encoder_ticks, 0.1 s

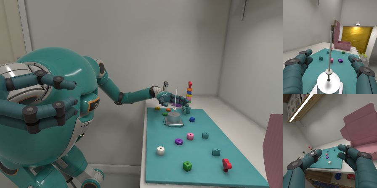R joints -28 36 86 143 -42 48 -102, 285 -377 284, 87 48 -7, 41 -81 -42, 39, tips 0 -29 145, 12 28 146, -12 28 146. L joints 35 45 -3 116 -73 38 -141, 523 113 116, 45 -89 1, -89 -45 3, 96, tips 0 58 150, 12 -55 151, -12 -54 150. Torso joints 368. Base. Camera 441 -626 362, -11 96 -27, 99 12 2
1734,2455,3027,3680,1572,2598,892,39,0,-29,145,12,28,146,-12,28,146,2449,2563,2015,3368,1222,2485,441,96,0,58,150,12,-55,151,-12,-54,150,368,0,0,2048

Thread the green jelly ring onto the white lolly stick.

1734,2455,3027,3680,1572,2598,892,40,0,-29,145,12,28,146,-12,28,146,2449,2563,2015,3368,1222,2485,441,126,0,74,146,12,-73,147,-12,-70,148,368,0,0,2048
